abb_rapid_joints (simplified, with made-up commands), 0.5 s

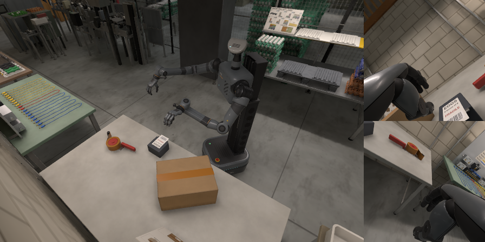R joints 33 53 -18 88 62 -68 -3, 671 -351 134, 1 0 -100, 93 38 0, 47, tips 17 15 123, 26 79 125, 6 78 125, -15 78 121. L joints 26 17 -40 95 -53 -91 77, 631 172 187, 55 48 -69, -53 -44 -73, 31, tips 17 -23 123, 26 -70 125, 6 -71 124, -15 -71 121. Torso joints 618. Base. Camera 744 1184 1154, -16 -71 -68, -97 24 -4
T_ROB_R: MoveAbsJ [33.0,53.2,-17.7,87.8,61.7,-67.9,-3.5], v10, fine, tool0;
T_ROB_R: g_MoveTo 46.8;
T_ROB_R: Set_thumb [17.1,15.2,123.3];
T_ROB_R: Set_index [26.4,78.5,124.9];
T_ROB_R: Set_middle [5.6,78.5,124.7];
T_ROB_R: Set_ring [-15.4,78.4,121.0];
T_ROB_L: MoveAbsJ [26.4,17.3,-40.3,95.0,-52.9,-90.7,77.2], v10, fine, tool0;
T_ROB_L: g_MoveTo 31.1;
T_ROB_L: Set_thumb [17.0,-22.9,123.3];
T_ROB_L: Set_index [25.7,-70.4,124.5];
T_ROB_L: Set_middle [5.6,-70.8,124.5];
T_ROB_L: Set_ring [-14.7,-70.9,121.2];
Set_torso [617.7];
Set_base [0.0,0.0,0.0];

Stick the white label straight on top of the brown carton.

T_ROB_R: MoveAbsJ [33.0,53.2,-17.7,87.8,61.8,-67.9,-3.5], v10, fine, tool0;
T_ROB_R: g_MoveTo 46.9;
T_ROB_R: Set_thumb [17.2,16.1,122.8];
T_ROB_R: Set_index [26.9,78.5,124.9];
T_ROB_R: Set_middle [5.6,78.4,124.3];
T_ROB_R: Set_ring [-15.3,79.0,121.0];
T_ROB_L: MoveAbsJ [24.8,19.2,-47.8,84.0,-62.7,-88.6,92.9], v150, fine, tool0;
T_ROB_L: g_MoveTo 31.4;
T_ROB_L: Set_thumb [17.0,-22.6,123.3];
T_ROB_L: Set_index [25.6,-70.5,124.5];
T_ROB_L: Set_middle [5.6,-71.5,124.5];
T_ROB_L: Set_ring [-15.1,-70.8,121.2];
Set_base [-0.3,0.0,0.0];
